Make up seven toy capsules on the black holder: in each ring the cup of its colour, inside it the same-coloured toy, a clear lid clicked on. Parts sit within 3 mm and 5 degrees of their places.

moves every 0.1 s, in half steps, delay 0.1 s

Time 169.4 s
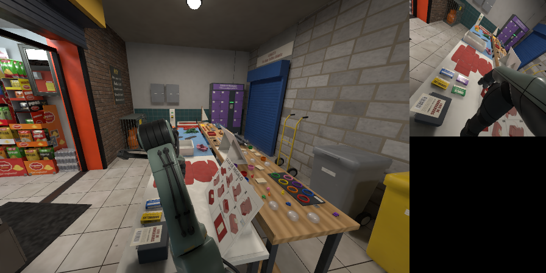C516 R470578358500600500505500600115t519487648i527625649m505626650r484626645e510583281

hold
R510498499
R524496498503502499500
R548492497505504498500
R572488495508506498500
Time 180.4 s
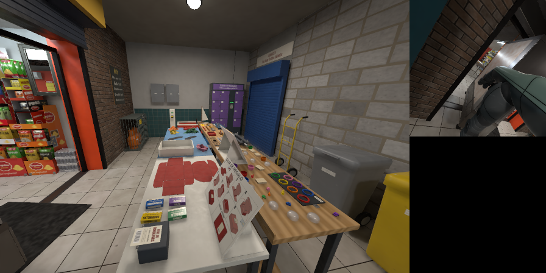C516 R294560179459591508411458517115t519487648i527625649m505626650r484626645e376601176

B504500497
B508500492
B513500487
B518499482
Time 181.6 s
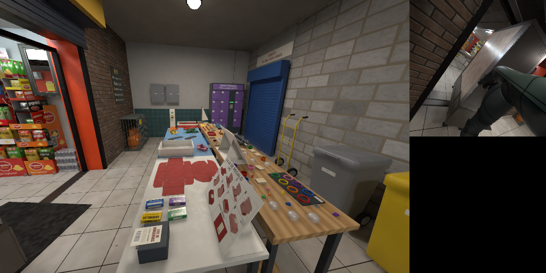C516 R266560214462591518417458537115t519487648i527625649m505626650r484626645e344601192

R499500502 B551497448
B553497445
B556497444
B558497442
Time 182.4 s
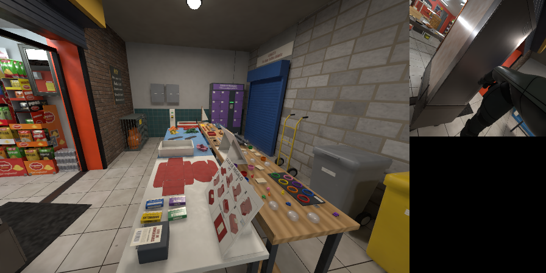C516 R239560279470591530436458565115t519487648i527625649m505626650r484626645e304601230

B565496434
B565495433
B566495432
B566495435
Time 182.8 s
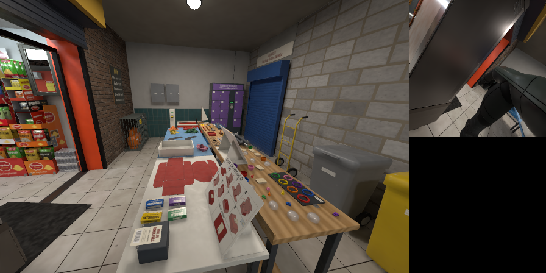C516 R235560320478591536451458577115t519487648i527625649m505626650r484626645e288601258

B566496435
B564496435
B563495435
B563496436
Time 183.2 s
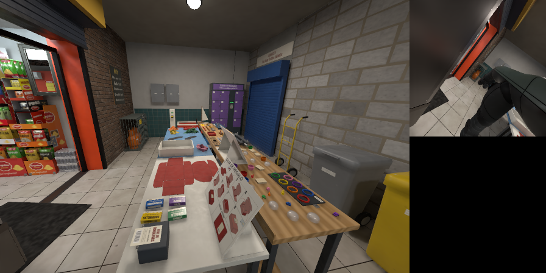C516 R239560360486591540468458585115t519487648i527625649m505626650r484626645e278601288

B561496440
B559496441
B557496443
B554496446
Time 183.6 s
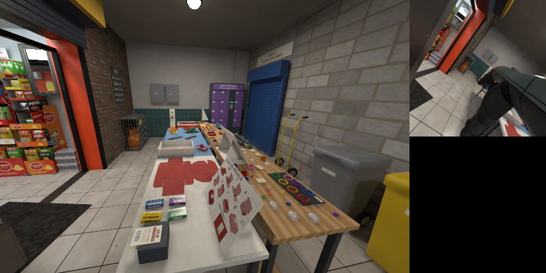C516 R250560395493591542485458589115t519487648i527625649m505626650r484626645e275601317

B552497449
B549497454
B546497456
B542498460
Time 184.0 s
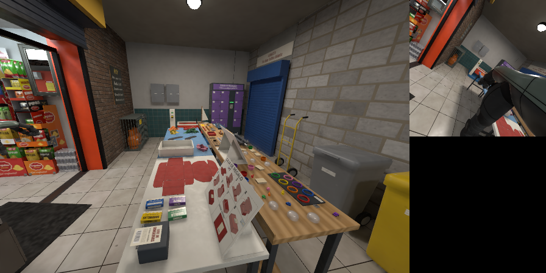C516 R265560422500591542500458591115t519487648i527625649m505626650r484626645e277601342

B539498465
B535498467
B531499472
B528499478
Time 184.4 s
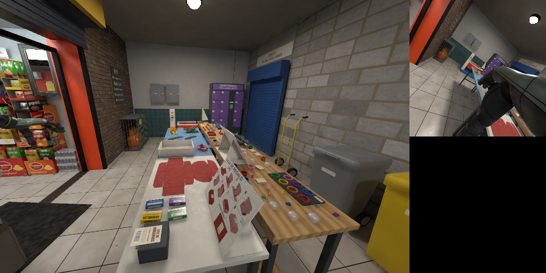C516 R278560440505591542510458590115t519487648i527625649m505626650r484626645e281601359

B524499481
R498500499 B519499485
R497498498 B514500489
R497498496 B510500492
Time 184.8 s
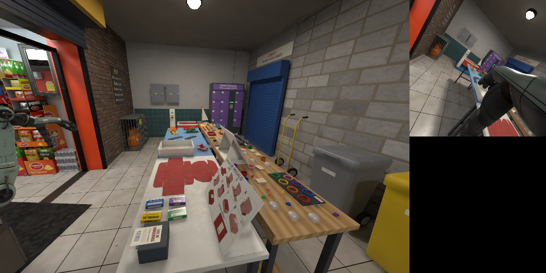C516 R284560450507591541515458589115t519487648i527625649m505626650r484626645e283601368

B506500494
hold
B502500498
B506500497
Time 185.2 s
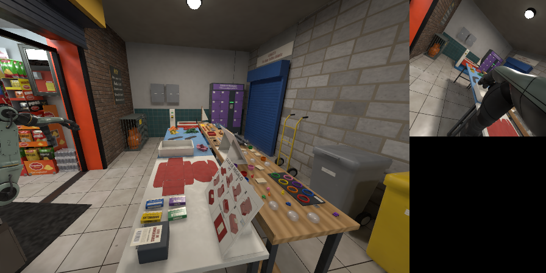C516 R285560451508591542516458589115t519487648i527625649m505626650r484626645e283601370

B510500498
B514500501
B517500502
B521500503
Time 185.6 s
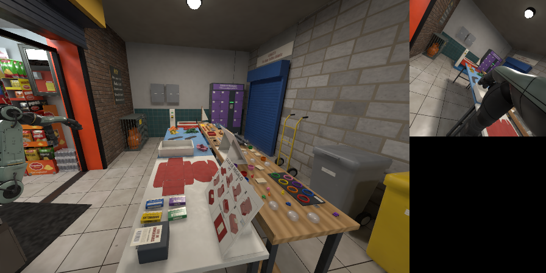C516 R285560457508591542517458589115t519487648i527625649m505626650r484626645e282601376

B525500503
B529500503
B532500504
B535500504
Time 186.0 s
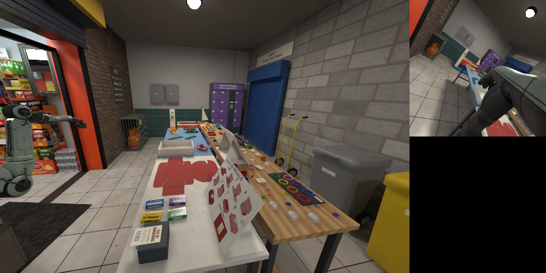C516 R284560469508591542517458589115t519487648i527625649m505626650r484626645e281601388

B538500504
B541501504
B544501504
B547501502
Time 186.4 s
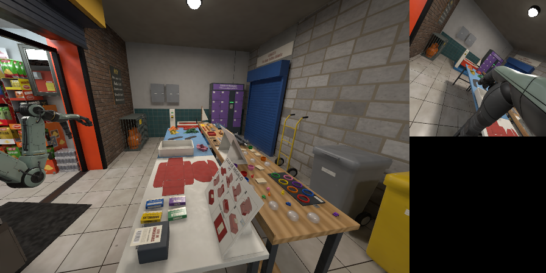C516 R280560487508591542516458589115t519487648i527625649m505626650r484626645e277601406

B550501502
B553501501
B555501500
B557501500
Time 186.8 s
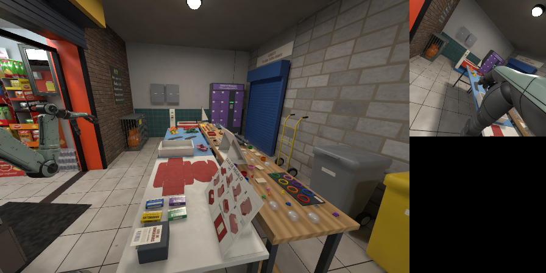C516 R276560510508591542516458589115t519487648i527625649m505626650r484626645e273601429

B558500499
B560500498
B562500500
B564501501
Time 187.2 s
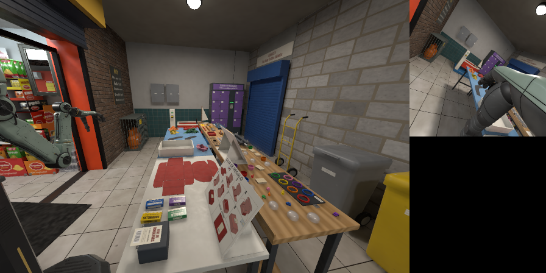C516 R271560536508591542516458589115t519487648i527625649m505626650r484626645e269601455

B565500500
B565500498
B566500500
B567500500
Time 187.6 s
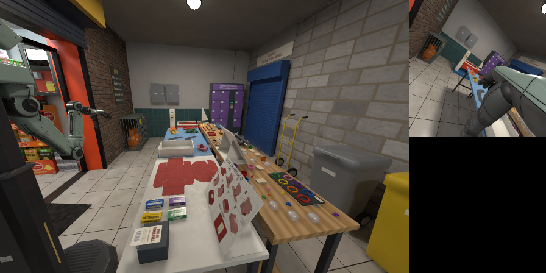C516 R266560565508591542516458589115t519487648i527625649m505626650r484626645e264601483

B567500500
B567500500
B567500500
B567500500
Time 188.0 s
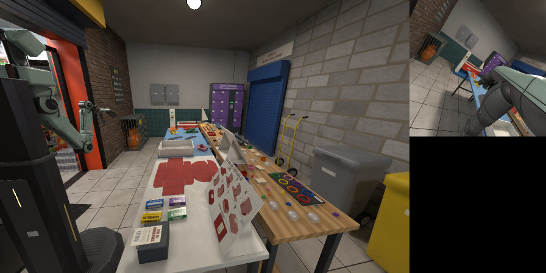C516 R261560595508591542516458589115t519487648i527625649m505626650r484626645e259601513

B565500500
B565500500
B564500500
B563500500
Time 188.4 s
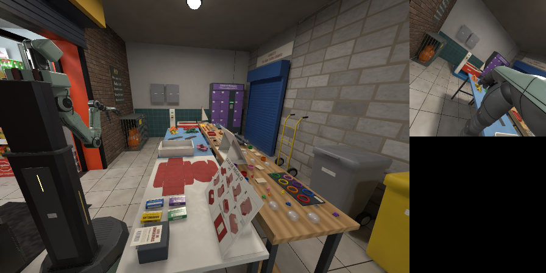C516 R256560623508591542516458589115t519487648i527625649m505626650r484626645e254601541

B561500500
B560500500
B558500500
B555500500
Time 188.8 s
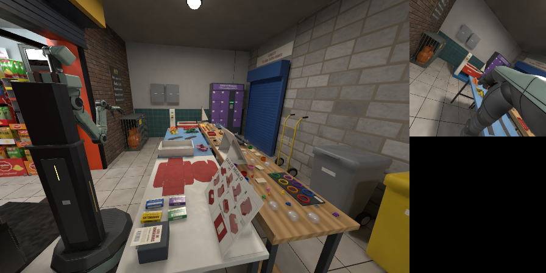C516 R252560649508591542516458589115t519487648i527625649m505626650r484626645e249601568

B553500500
B551500500
B549500500
B546500501
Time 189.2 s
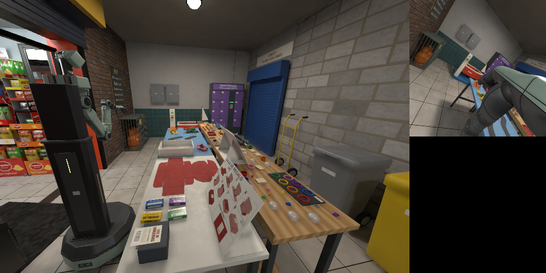C516 R248560672508591542516458589115t519487648i527625649m505626650r484626645e245601590

B543500501
B539500500
B536500500
B533500500
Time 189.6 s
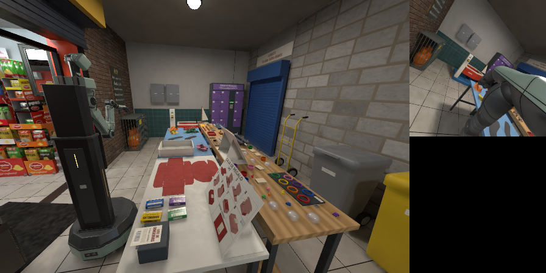C516 R244560689508591541516458589115t519487648i527625649m505626650r484626645e242601608

B530500500
B527500500
B523500500
B519500500
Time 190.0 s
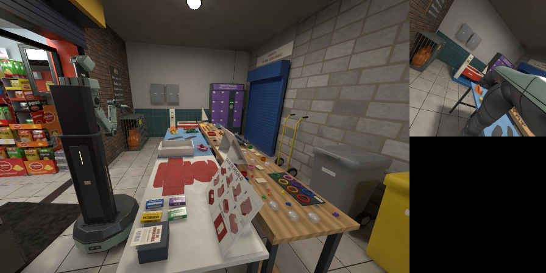C516 R242560702508591541516458589115t519487648i527625649m505626650r484626645e240601620

B515500500
B512500500
B508500500
B504500500
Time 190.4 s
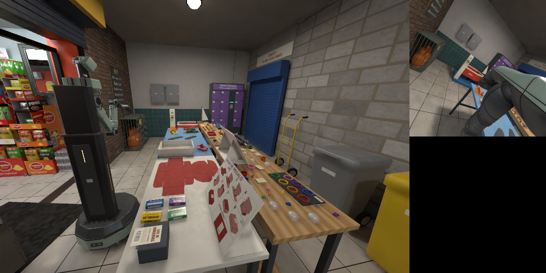C516 R241560707508591541516458589115t519487648i527625649m505626650r484626645e239601625

B502500499
B503500499
B507500500
B511500500
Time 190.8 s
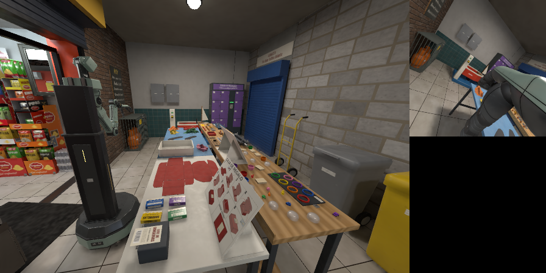C516 R241560708508591542516458589115t519487648i527625649m505626650r484626645e239601627

B515500500
B519500500
B523500500
B526500500
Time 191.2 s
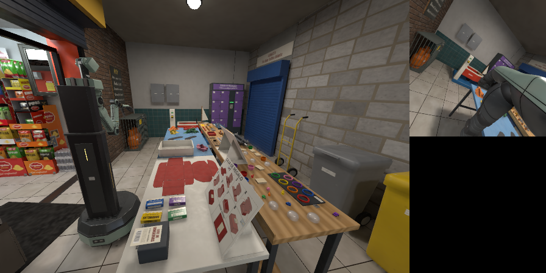C516 R240560716508591542516458589115t519487648i527625649m505626650r484626645e238601635

B529500500
B533500500
B537500500
B540500500
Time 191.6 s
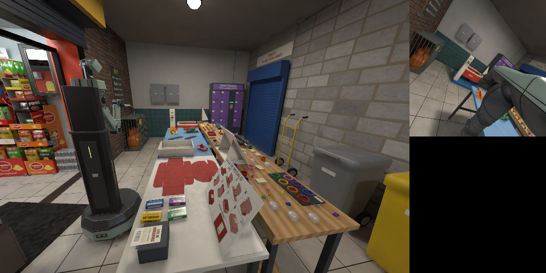C516 R238560730508591542516458589115t519487648i527625649m505626650r484626645e235601649

B543500500
B546500500
B548501500
B550501500
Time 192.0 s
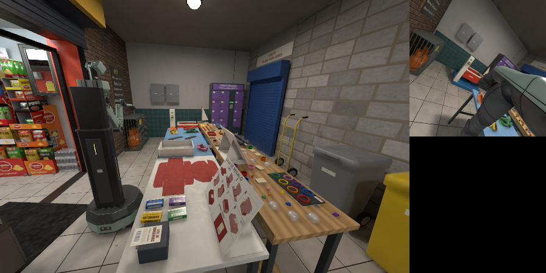C516 R234560750507591542516458589115t519487648i527625649m505626650r484626645e232601669

B553500499
B556500498
B558500500
B560500500
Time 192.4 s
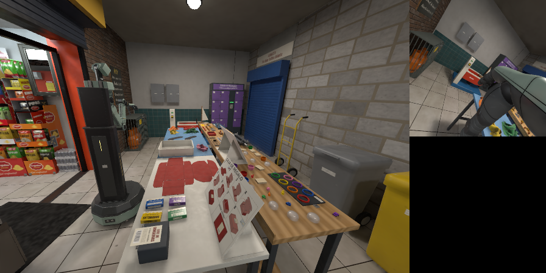C516 R230560775508591542516458589115t519487648i527625649m505626650r484626645e227601693

B561500499
B563500500
B564500500
B564500500
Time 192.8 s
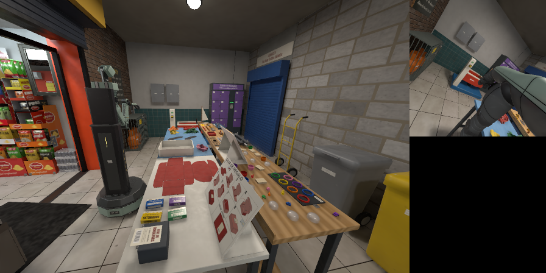C516 R225560802508591542516458589115t519487648i527625649m505626650r484626645e223601720

B565500500
B566500500
B567500500
B568500500
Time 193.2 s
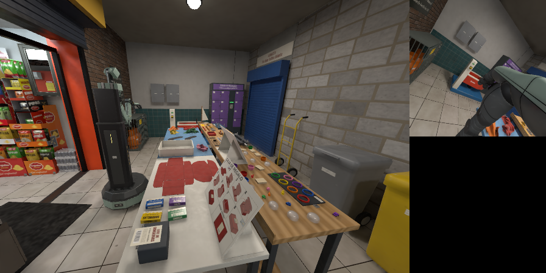C516 R220560831508591542516458589115t519487648i527625649m505626650r484626645e218601749

B567500500
B566500499
B565500499
B565500500
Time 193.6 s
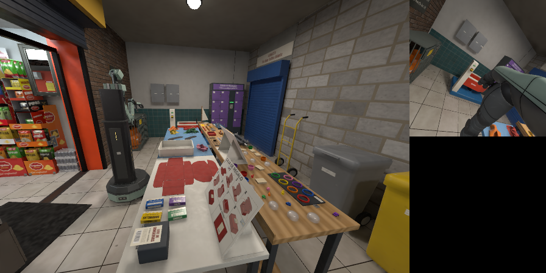C516 R215560860508591542516458589115t519487648i527625649m505626650r484626645e213601778

B564500500
B563500500
B562500500
B560500500
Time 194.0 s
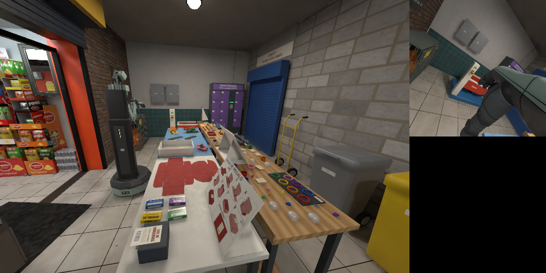C516 R210560888508591541516458589115t519487648i527625649m505626650r484626645e208601806

B558500500
B556500500
B554500500
B551500500
